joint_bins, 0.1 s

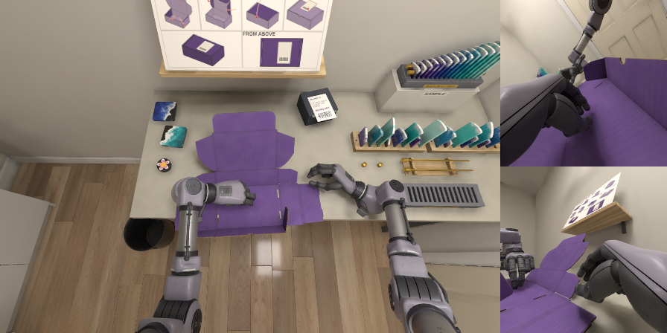R joints 10 24 60 122 -74 -71, 467 -217 902, 8 89 -45, 71 27 65, 13, tips 15 33 124, 22 61 125, 5 61 125, -11 40 66, -27 38 59. L joints 1 -10 95 52 -90 -85, 391 13 872, 4 -43 -90, -5 90 -43, 11, tips 15 -35 123, 22 -61 125, 5 -61 125, -11 -40 66, -27 -38 60. Torso joints 574. Base. Head 0 69. Camera 217 0 1662, 36 0 -93, 0 -100 0

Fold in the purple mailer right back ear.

131 127 124 128 127 127 36 128 128 128 128 128 128 128 128 128 128 128 128 128 128 128 127 128 128 128 128 128 118 128 128 128 128 128 128 128 128 128 128 128 128 128 128 128 128 128 128 128 128 128
